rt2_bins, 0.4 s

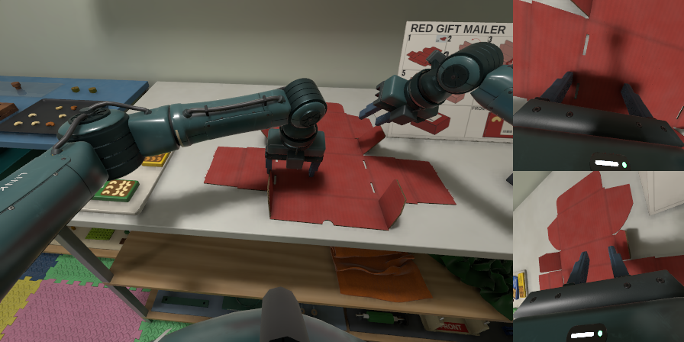R 629 -227 108, 59 28 -76, 1 -94 -34, 36. L 526 -39 17, 29 0 -96, -1 -100 0, 89. Base. Head 5 43. Camera 111 7 394, 73 6 -68, 9 -100 0

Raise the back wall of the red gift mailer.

0 128 128 128 128 128 128 172 127 129 128 128 127 127 47 128 128 128 128 128
